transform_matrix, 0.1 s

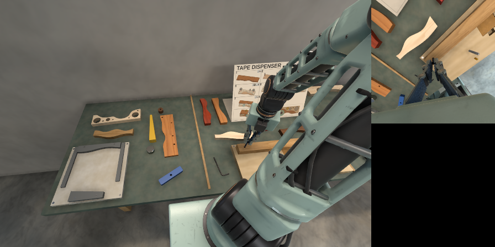R 324 -185 115, 0 -1 -100, -48 -87 0, 8. Base. Camera -5 126 681, 62 -7 -78, -11 -99 0
matrix: 0.875 -0.484 0.004 0.324 -0.484 -0.875 -0.008 -0.185 0.007 0.005 -1.000 0.115; gripper: 0.008
base: 0.000 0.000 0.000

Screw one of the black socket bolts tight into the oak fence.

matrix: 0.875 -0.484 0.004 0.323 -0.484 -0.875 -0.007 -0.185 0.007 0.004 -1.000 0.103; gripper: 0.000
